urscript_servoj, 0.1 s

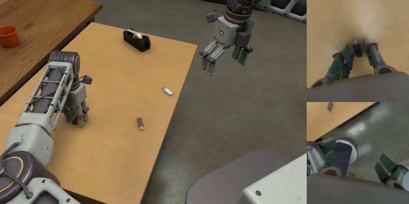R joints 93 50 -73 114 -81 106 -114, 479 -168 280, 0 0 -100, 0 -100 0, 112. L joints 69 30 -70 63 69 -89 -20, 710 238 24, 0 1 -100, -77 -64 -1, 40. Torso joints 241. Camera 52 328 718, 61 -38 -70, -48 -88 6
servoj([1.6160, 0.8664, -1.2774, 1.9944, -1.4074, 1.8553, -1.9855]) # right
rq_move(0) # right
servoj([1.2069, 0.5294, -1.2230, 1.1012, 1.2123, -1.5615, -0.3565]) # left
rq_move(163) # left
set_torso([0.241])

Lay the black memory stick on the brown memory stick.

servoj([1.2000, 0.5276, -1.2238, 1.0945, 1.2089, -1.5529, -0.3603]) # left
